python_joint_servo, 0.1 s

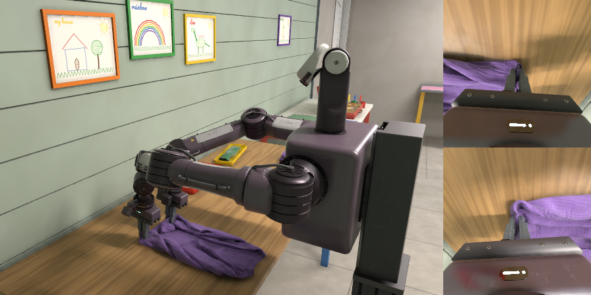R joints 95 5 -119 56 -61 14 55, 633 -51 811, 14 5 -99, -99 -1 -14, 8. L joints 93 9 -114 53 -65 12 48, 643 81 811, 14 -5 -99, 99 0 14, 7. Torso joints 662. Base. Camera -161 885 1486, 49 -81 -31, -86 -52 0
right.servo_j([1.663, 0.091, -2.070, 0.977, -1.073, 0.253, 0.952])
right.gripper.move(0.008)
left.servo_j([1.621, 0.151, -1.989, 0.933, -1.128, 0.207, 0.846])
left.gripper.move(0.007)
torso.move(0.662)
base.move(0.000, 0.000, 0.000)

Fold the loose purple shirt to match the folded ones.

right.servo_j([1.677, 0.118, -2.055, 1.029, -1.075, 0.231, 0.969])
right.gripper.move(0.007)
left.servo_j([1.634, 0.181, -1.974, 0.992, -1.128, 0.179, 0.869])
left.gripper.move(0.004)
